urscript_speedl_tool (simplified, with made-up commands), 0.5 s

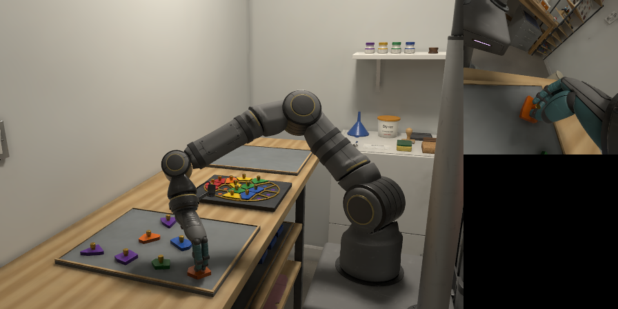R -82 480 819, 0 100 0, 33 0 -94, 9, tips 13 29 105, 20 50 105, 6 50 106. Base. Camera 512, -1 28 96, 100 2 0

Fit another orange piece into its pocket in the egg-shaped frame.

speedl(in_tool([0.000, 0.000, -0.001, 0.00, 0.00, 0.00]), a=5)
rq_move(255)
set_thumb([0.001, 0.016, -0.005])
set_index([-0.001, -0.007, -0.002])
set_middle([-0.002, -0.007, -0.004])
set_base([0.000, 0.000, 0.000])
